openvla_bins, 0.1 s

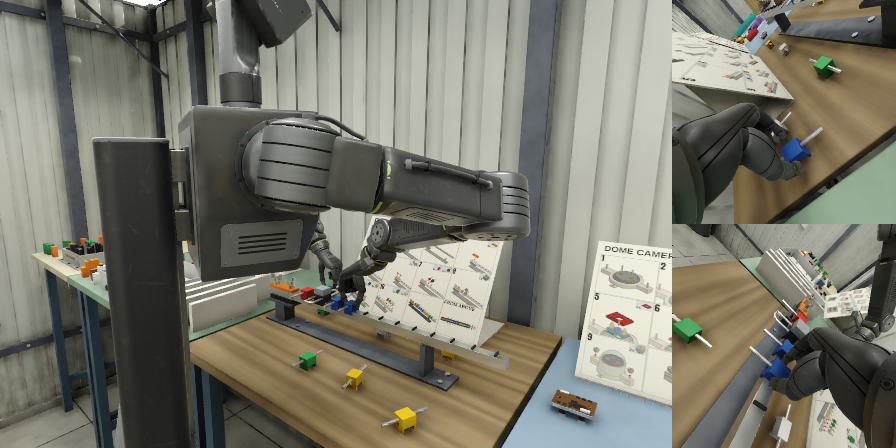R 39 188 933, 1 98 20, -76 -12 64, 9, tips 13 25 104, 12 57 104, 6 37 53, -9 36 47, -18 35 43. L -23 202 1294, 0 99 17, -73 -11 68, 21, tips 13 -15 104, 12 -62 105, 5 -36 62, -8 -34 55, -18 -32 50. Base. Camera 454, -1 -99 -17

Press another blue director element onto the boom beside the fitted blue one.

128 123 128 128 128 128 30 128 126 129 128 130 128 128 128 128 128 128 128 128 128 128 127 128 128 128 128 128 49 128 127 128 128 129 128 128 128 128 128 128 128 128 128 128 128 128 128
